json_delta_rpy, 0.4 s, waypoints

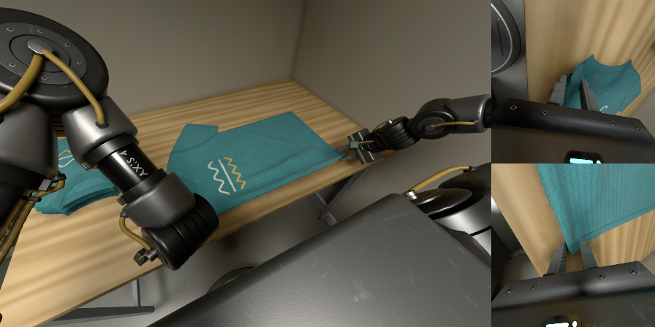R 373 -580 829, 48 2 -88, 88 2 48, 26. L 358 50 830, 48 1 -88, 88 2 48, 26. Base. Head -25 51. Camera 120 -33 1332, 57 -27 -77, -42 -91 0

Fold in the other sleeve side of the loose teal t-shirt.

{"right": {"position": {"x": -14.2, "y": -0.1, "z": 41.6}, "rotation": {"roll": -0.4, "pitch": 6.7, "yaw": -0.1}}, "left": {"position": {"x": -13.6, "y": -0.8, "z": 41.4}, "rotation": {"roll": -0.1, "pitch": 6.8, "yaw": 0.0}}}
